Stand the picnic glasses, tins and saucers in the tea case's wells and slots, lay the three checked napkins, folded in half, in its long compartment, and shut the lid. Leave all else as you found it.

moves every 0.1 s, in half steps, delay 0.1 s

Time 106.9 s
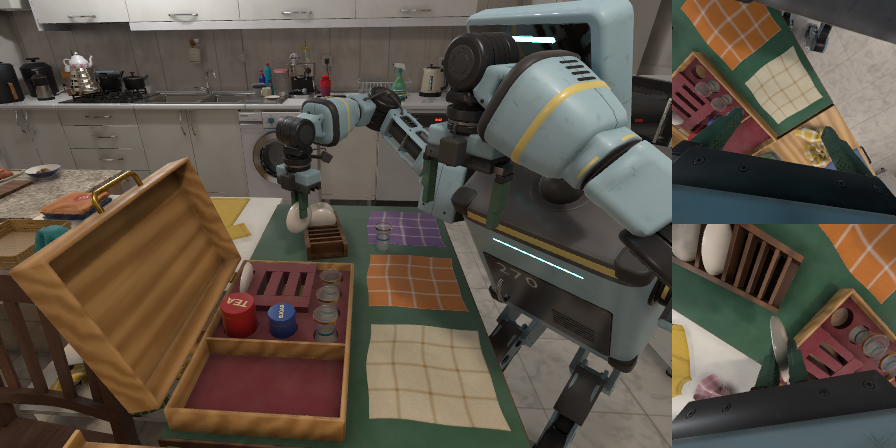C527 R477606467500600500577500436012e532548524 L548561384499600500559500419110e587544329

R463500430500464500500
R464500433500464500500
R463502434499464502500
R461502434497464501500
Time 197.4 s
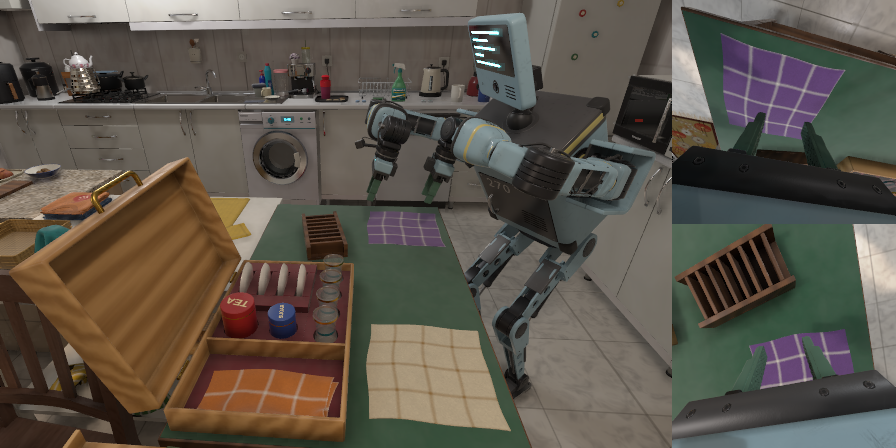C527 R528617524469595501506501600050e541567599 L570615517469595502493500400051e611568444

R516564515500500500500 L517560513
R506560507 L508558507
R501552503 L502550501
R500538500 L500536500
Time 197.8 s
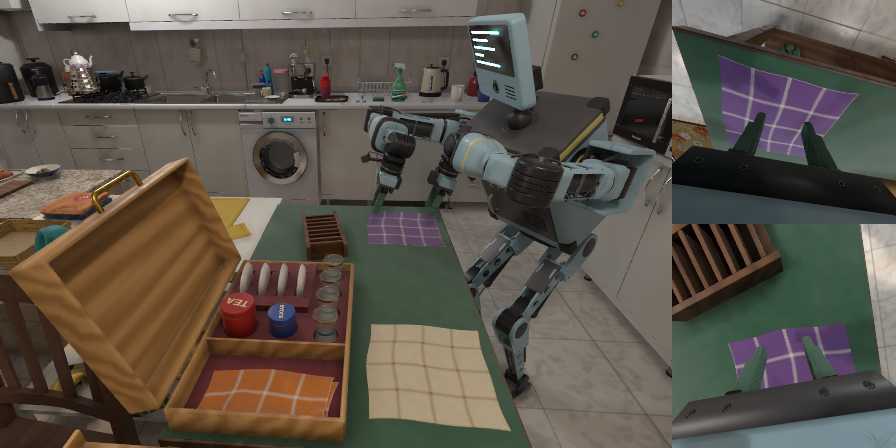C527 R532629527469595502506500600050e540574603 L574628521469595502493500400051e609574445

R500524500 L500522500
R500510500
hold
hold
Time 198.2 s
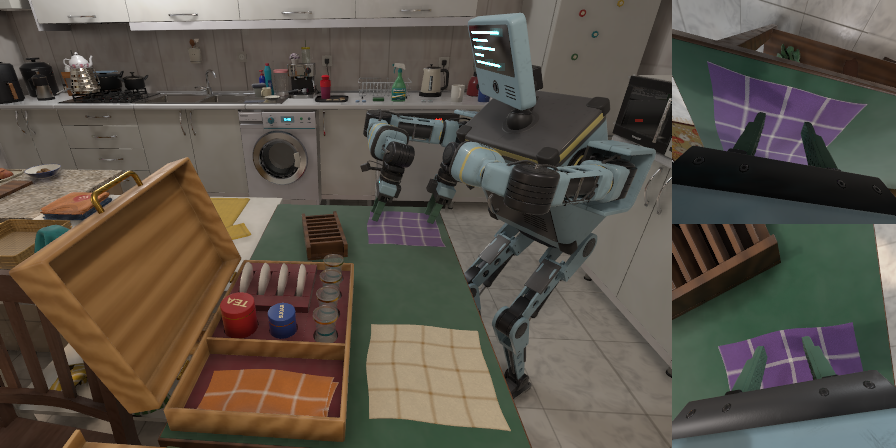C527 R532635527469595502506500600050e539577603 L574633521469595502493500400051e609578445

hold
hold
L499500497
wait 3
R500502500 L499502502
R500506500 L499506502
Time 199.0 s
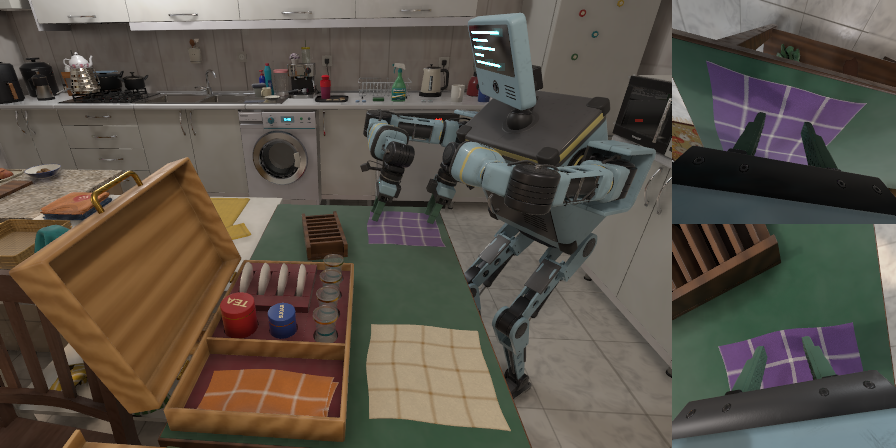C527 R532635527469595502506500600050e539577603 L574633520469595502493500400051e609578445

R500512500 L499510502
R500514500e500500500 L499514502
R500518500 L501518503
R500520500 L501522503
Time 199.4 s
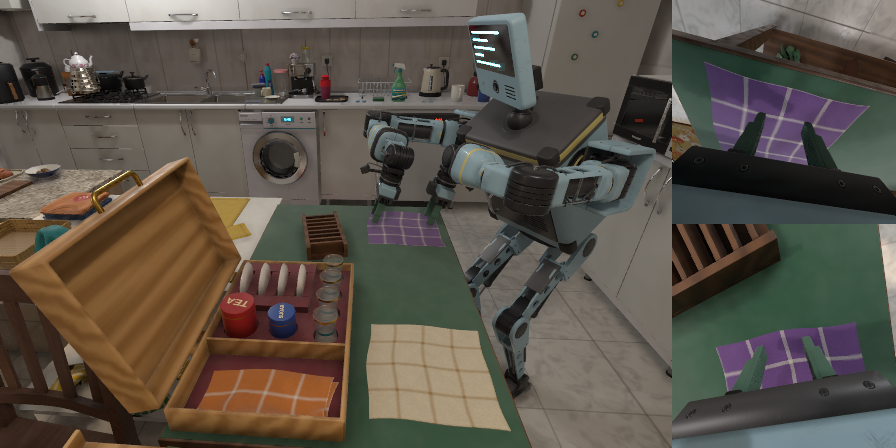C527 R532637527470595502506500600050e539577603 L573635521469595502493500400051e609579445

R500522500 L501524503
R498520499 L500522500
R500520500 L502518501
R500516500 L500516500
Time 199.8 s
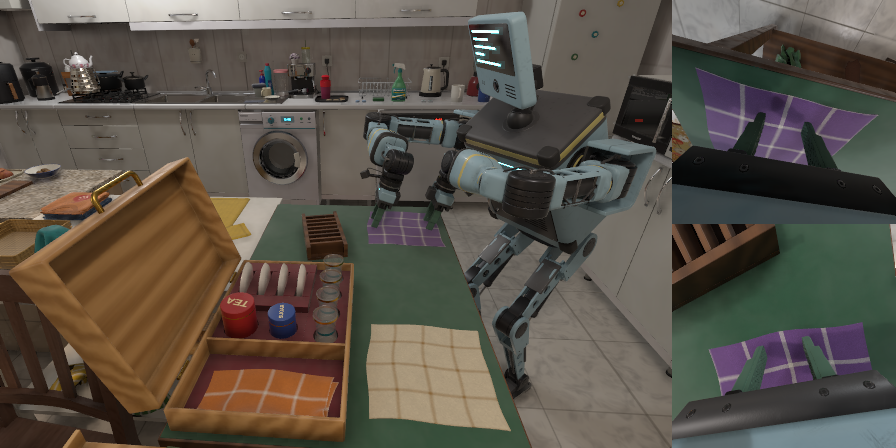C527 R532641527469595501506500600050e539579602 L574640521469595502493500400051e608581445

R500510500 L500512500
R500508500 L500508500
hold
R500508500500500500500
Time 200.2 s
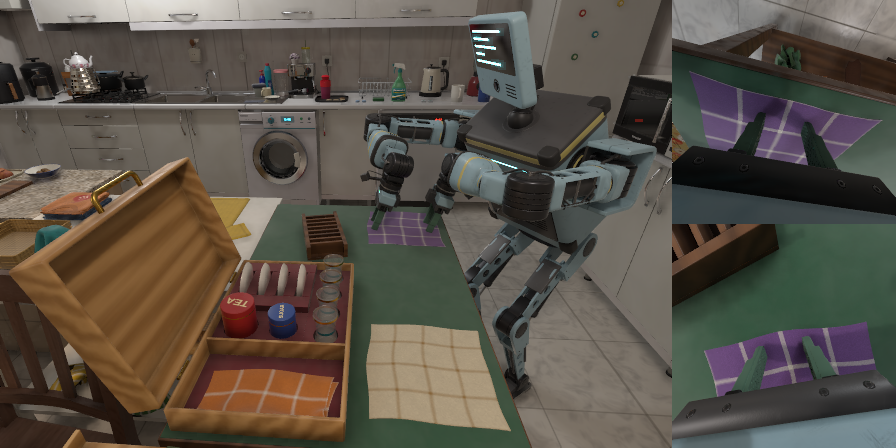C527 R532643527469595502506500600050e539580602 L574642521469595502493500400051e608582446

hold
hold
R500508500500500500497 L500506500503500499496
R500506500500500500490 L500504500503500499490
hold
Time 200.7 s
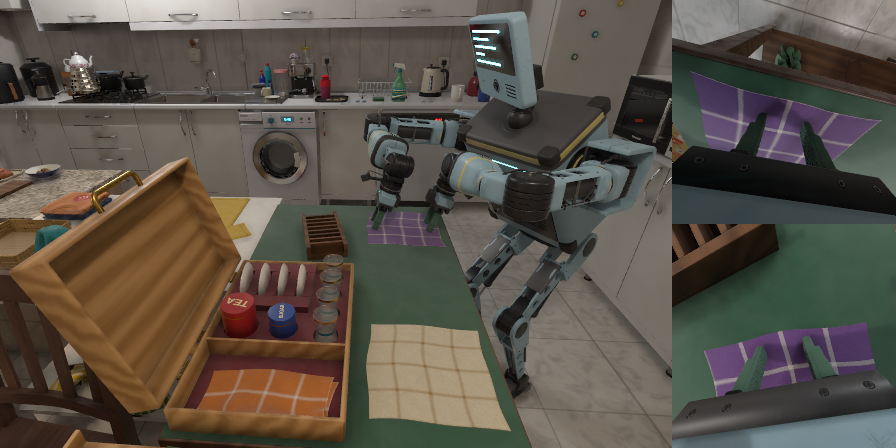C527 R532643527468595502506500600050e539580602 L574642521469595502493500400042e608582445

R500506500499500497500
hold
hold
hold
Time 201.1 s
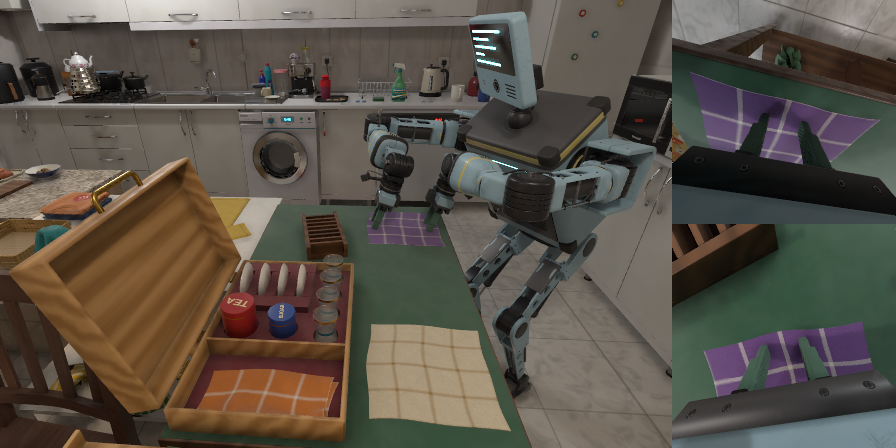C527 R532643527469595502506500600041e539580602 L574642521469595502493500400041e608582445

R498506499500500500496 L499504502500500500496
hold
L499504502501500498497
L499504502503500499490
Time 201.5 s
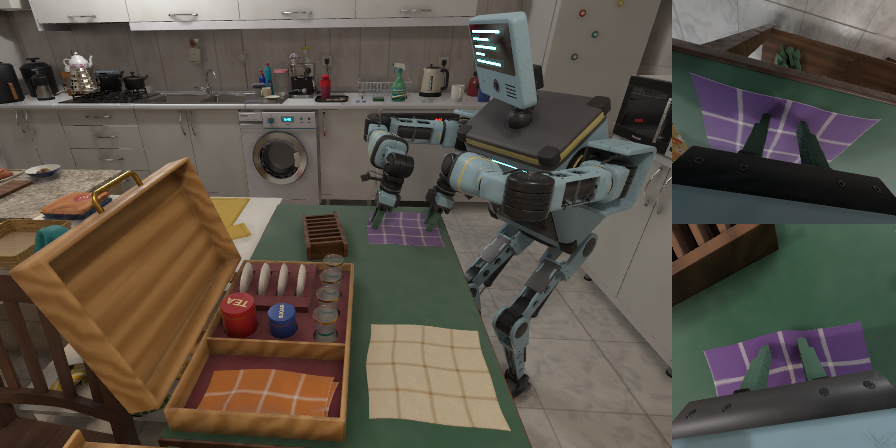C527 R532643527469595502506500600038e539580602 L574642521469595502493500400035e608582445

hold
L500504500500500500509
R498506499498500499494 L500504500500502500504
hold
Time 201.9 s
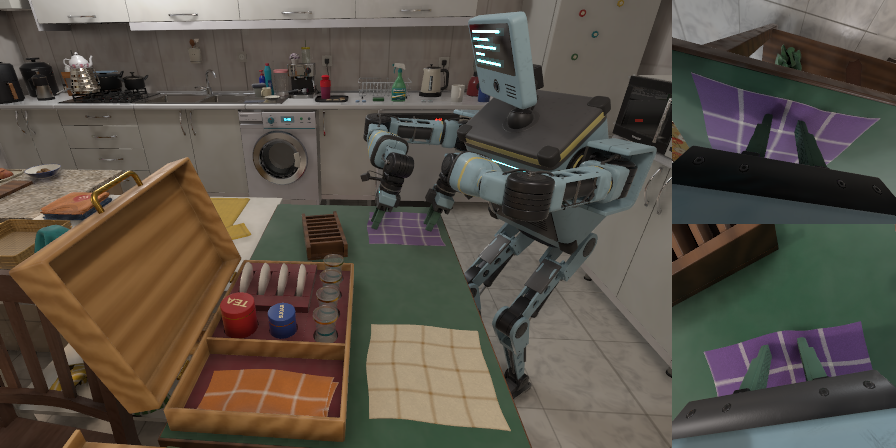C527 R532643527469595502506500600038e539580602 L574642521469595502493500400036e608582445

R498506499500500500500
L500504500
R498506499500500500494 L500504500501500498495
hold
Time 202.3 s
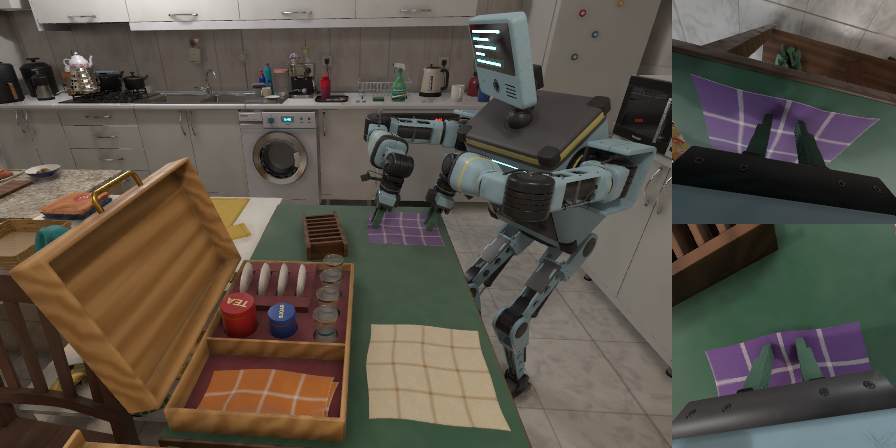C527 R532643527469595502507500600027e539580602 L574642521469595502492500400028e608582445

hold
R500506500500500500495 L500504500500500500495
hold
hold
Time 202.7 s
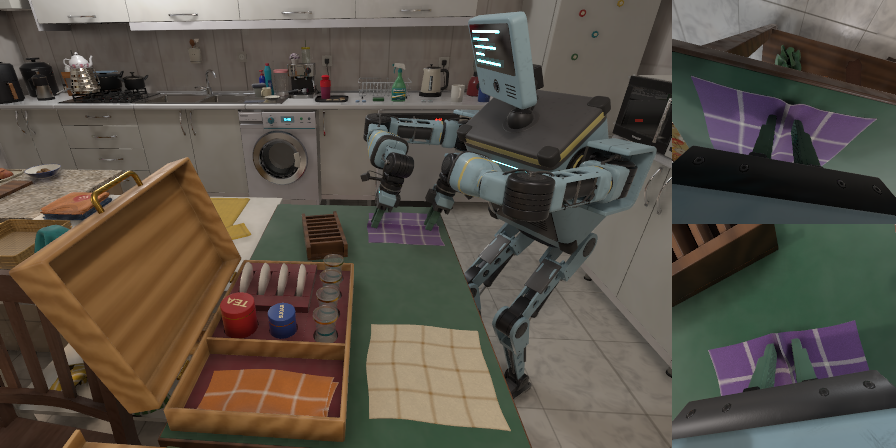C527 R532643527469595502507500600023e539580602 L574642521469595502492500400023e608582445

R500506500498500499494 L499504502501500498494
hold
hold
R498506499501500498495 L500504500500500500495
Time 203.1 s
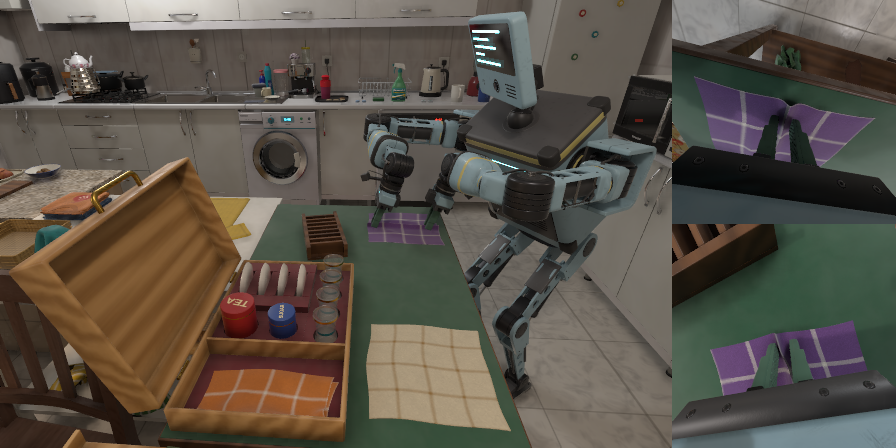C527 R532643527469595502507501600017e539581602 L574642521469595502493500400017e608582445

hold
hold
hold
R498506499500500500494 L500504500500500500494
R498506499500500500494 L500504500500500500494
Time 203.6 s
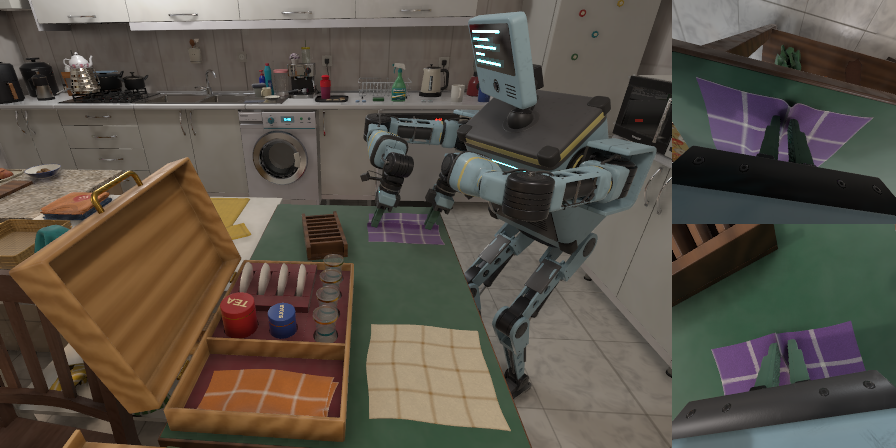C527 R532643527469595502507500600013e539581602 L574642521469595502493500400012e608582445

R499506502500500500495 L500504500501500498495
hold
hold
hold
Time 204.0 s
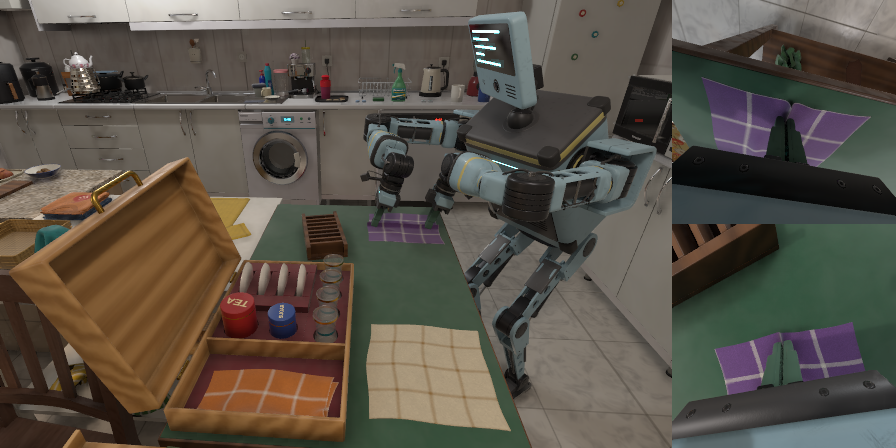C527 R532643527469595501507501600002e539581602 L574642521469595503493500400002e608582445

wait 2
R499498502 L500498500
R499490502 L500488500
R499472502 L500472500
R500456500 L500456500
R500444500e503468503 L501444498
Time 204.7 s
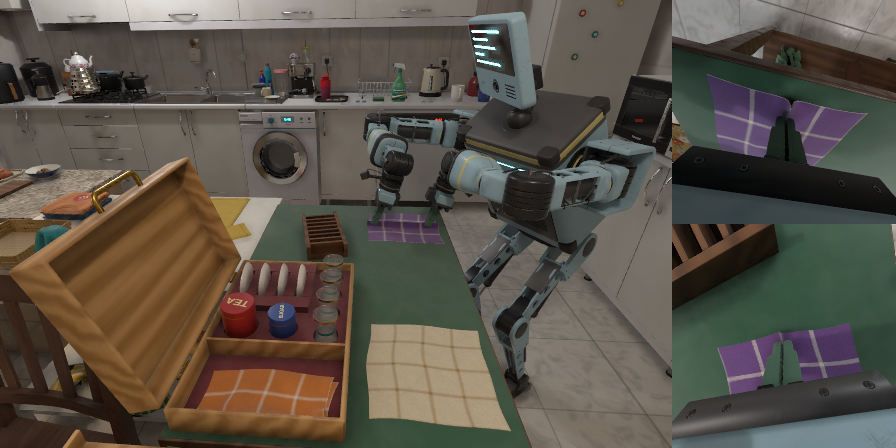C527 R532641527469595502507500600002e539579602 L573639521470595503493500400002e608581445

R500438500e506464502 L498438499e503482499
R500436500e506468502 L498438499e504460500
R500436500e506468502 L500438500e509446504
R500434500 L500434500e509452505
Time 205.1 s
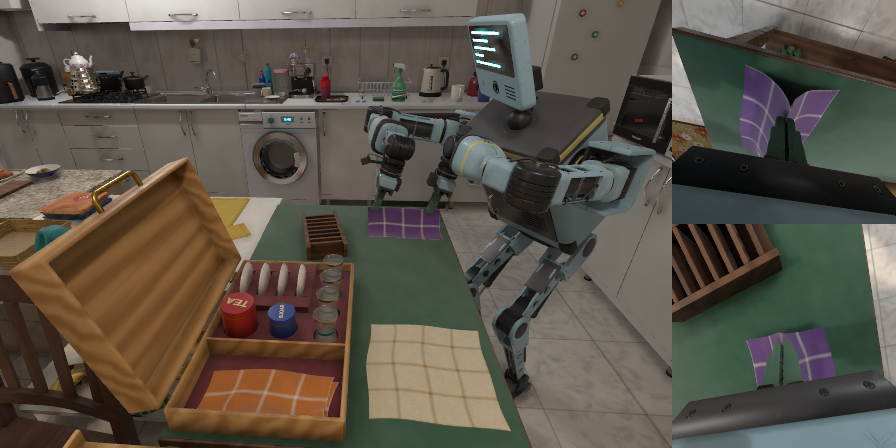C527 R532628527469595502507500600002e540573603 L574626521470595503493501400002e609574445

R502436501 L500438500e508466501
R500436500 L498438499e507470503
R500436500 L498436499
R502438501 L500436500
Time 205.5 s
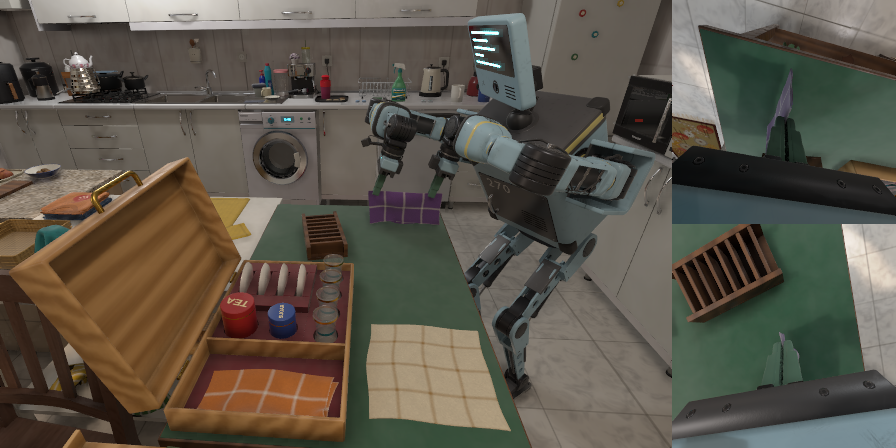C527 R532614527469595502507500600002e542566603 L574612521470595503492501400002e611565446

R503438499 L500438500
R500444500 L498444499
R500450500 L498452499
R500466500e507480498 L500466500
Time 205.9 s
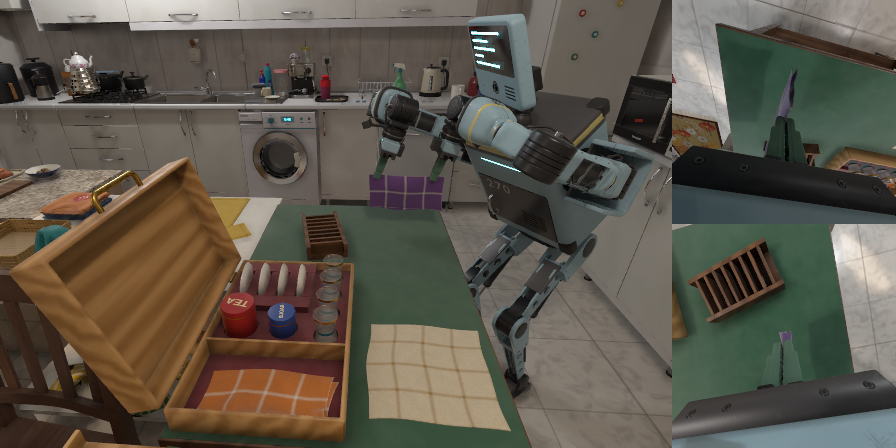C527 R532600527469595502507500600002e543561602 L574599521470595503492501400002e613559447

R500480500e506484502 L500480500
R498490499
hold
L500500500
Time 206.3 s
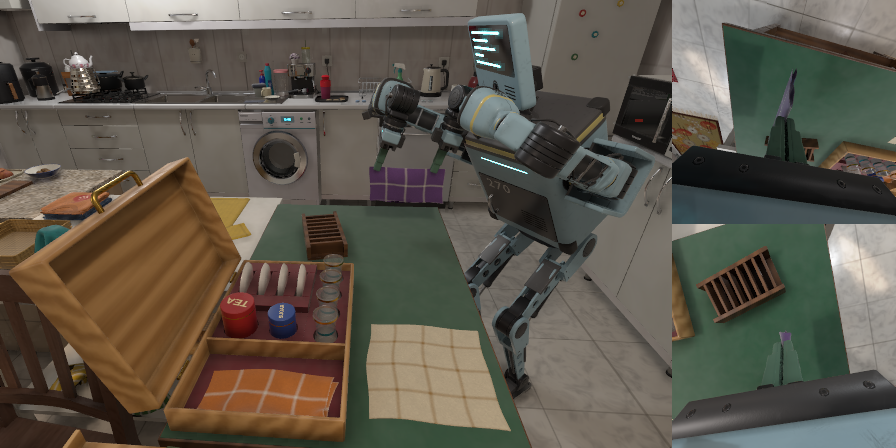C527 R532595527469595502507500600002e544557602 L574593521470595503492501400002e613556448

hold
hold
hold
hold
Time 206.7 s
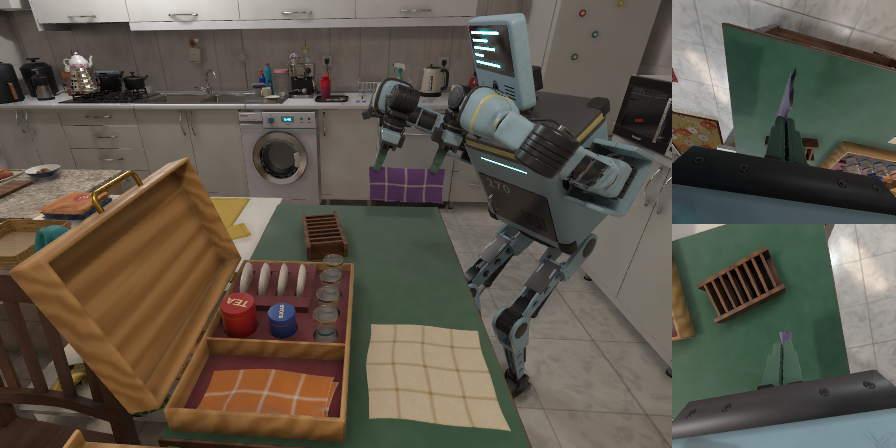C527 R532595527469595502507500600002e544557601 L574593521470595503492501400002e613556448

hold
hold
hold
R500490500 L500490500
